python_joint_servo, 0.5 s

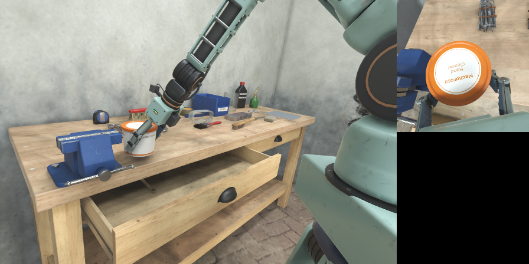R joints 71 43 27 111 57 -2 -87, 473 -406 937, 50 -22 -83, -42 -91 -1, 101. Torso joints 432. Camera 299 264 1195, -1 -96 -29, -100 -1 9
arm.servo_j([1.231, 0.757, 0.472, 1.941, 0.988, -0.035, -1.525])
arm.gripper.move(0.101)
torso.move(0.432)

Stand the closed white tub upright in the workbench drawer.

arm.servo_j([1.538, 0.773, 0.846, 2.259, 0.902, -0.494, -1.252])
arm.gripper.move(0.092)
